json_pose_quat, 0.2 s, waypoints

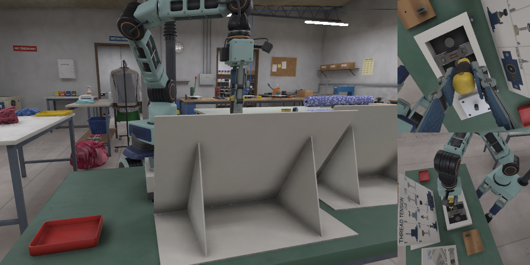R 515 -76 254, -1 0 -100, 80 -61 0, 31. Base. Camera 960 -654 318, -71 68 -20, 69 72 0
{"arm": {"position": [0.515, -0.076, 0.254], "rotation": [0.000, 0.896, 0.444, -0.003], "gripper": 0.031}, "base": [0.000, 0.000, 0.000]}

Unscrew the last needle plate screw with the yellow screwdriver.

{"arm": {"position": [0.515, -0.076, 0.255], "rotation": [0.001, 1.000, -0.025, -0.002], "gripper": 0.000}}
